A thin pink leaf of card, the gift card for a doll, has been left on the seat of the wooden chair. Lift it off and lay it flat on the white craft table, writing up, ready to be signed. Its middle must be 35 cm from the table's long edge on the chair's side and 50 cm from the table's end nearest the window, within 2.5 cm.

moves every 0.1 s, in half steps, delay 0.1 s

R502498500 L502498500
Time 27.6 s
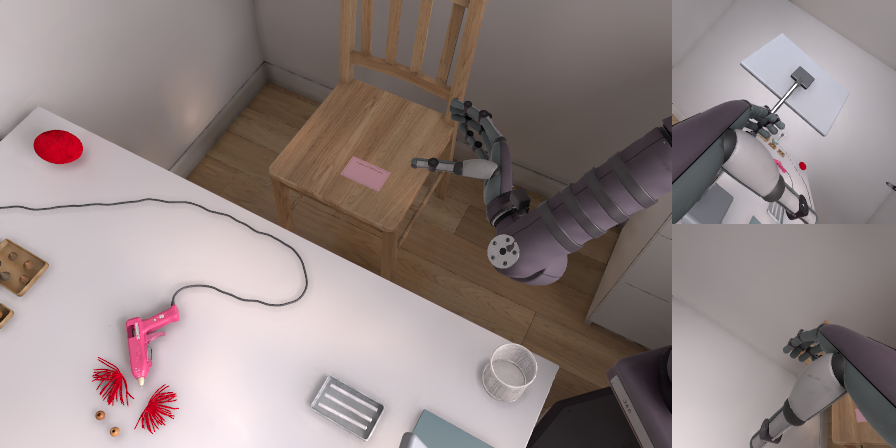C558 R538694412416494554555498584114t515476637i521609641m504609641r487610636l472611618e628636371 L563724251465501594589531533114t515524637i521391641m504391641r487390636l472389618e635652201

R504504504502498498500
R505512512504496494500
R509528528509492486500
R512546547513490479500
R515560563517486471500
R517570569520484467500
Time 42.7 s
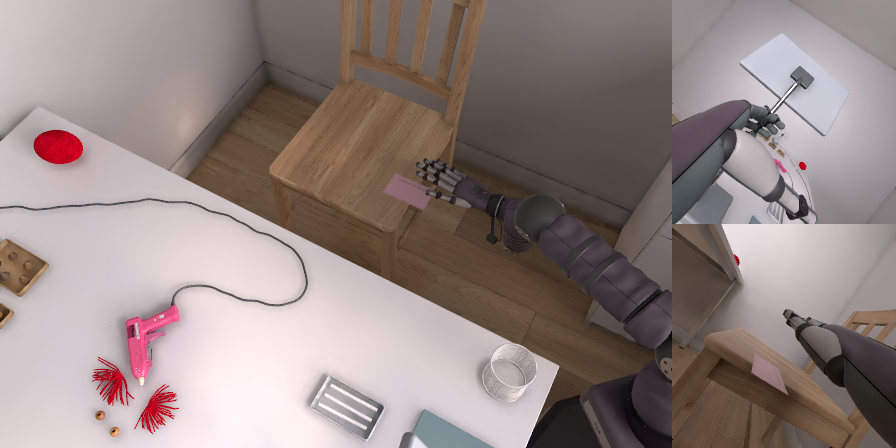C558 R561861488439571535439430536032t561618583i527659610m504670616r482661611l459632601e596765414 L563724251465501594589531533114t515524637i521391641m504391641r487390636l472389618e671676214

Rt524433539i498470523m502471519r504425528l502468516
Rt491401552i497461524m502455522r508381494l511418505
Rt436389538i498467515m501457514r508398448l517405469
Rt436425519i499480507m501469505r505447439l514439447
R502496500t454459500r502489466l507482459
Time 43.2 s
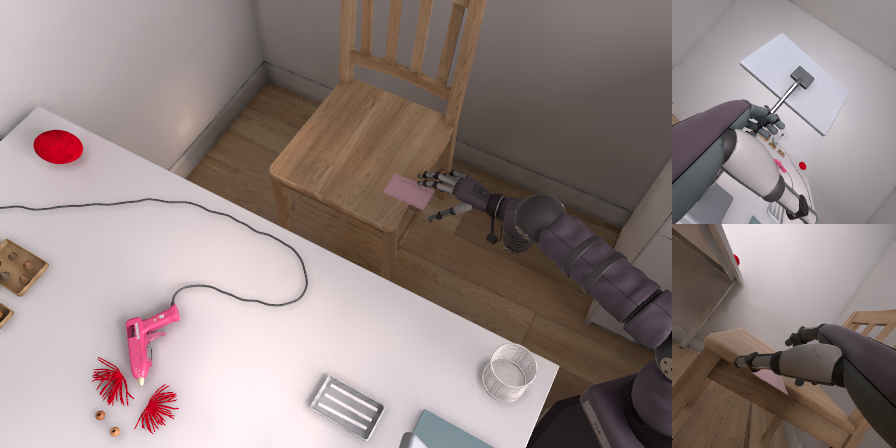C558 R561861488439571535439430536100t546502642i524614639m506620641r490535594l474537593e596765414 L563724251465501594589531533114t515524637i521391641m504391641r487390636l472389618e671676214

Rt484484496l502498486
Rt492493497r500500493l501500493
Rt496503501i500497501m500497500r500501494
R498498500502500502500t498517502i500487501m500487500
R496500502506500506500i500488500
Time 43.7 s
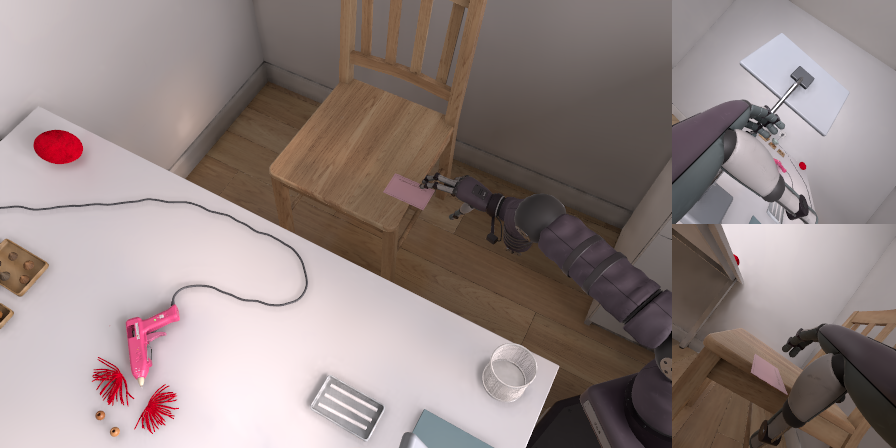C558 R561861489439571535439430536114t515479639i524608641m507608641r491532571l478532563e596765414 L563724251465501594589531533114t515524637i521391641m504391641r487390636l472389618e671676214

R490506506509500514500i500490500m500488500
R484510509515500525500t500507499i500490499m500488499
R477514511518500531500t500508500i500489500m500488500
R477516513520500535500t500509500i500489500m500488500
R475516513520500537500t500511500i500488500m500488500
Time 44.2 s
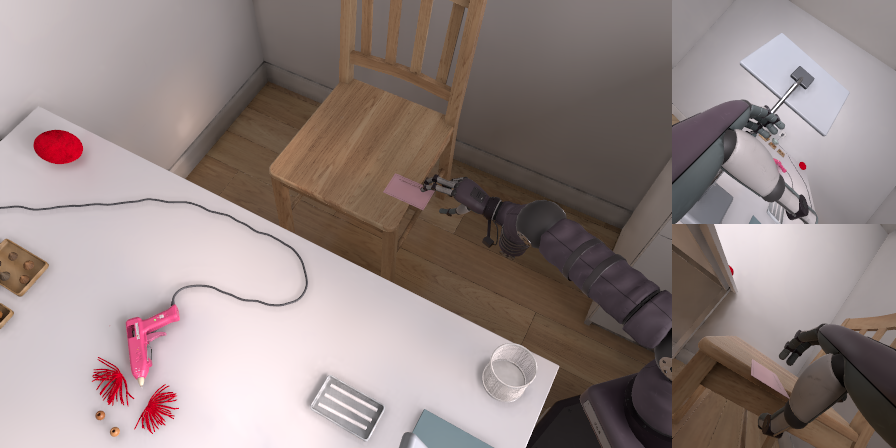C558 R557862491430558541449419529074t515499640i524588641m507587640r491532570l478532563e600777415 L563724251465501594589531533114t515524637i521391641m504391641r487390636l472389618e671676214

R477514515520500535500t500510500i500488500m500488500
R481510513518500531500t500508500i500488500m500488500
R486506509515500523500t500505500i500488500m500488500
Rt500504500i500488500m500488500
R498500502504502506500t500505500i500488500m500494500
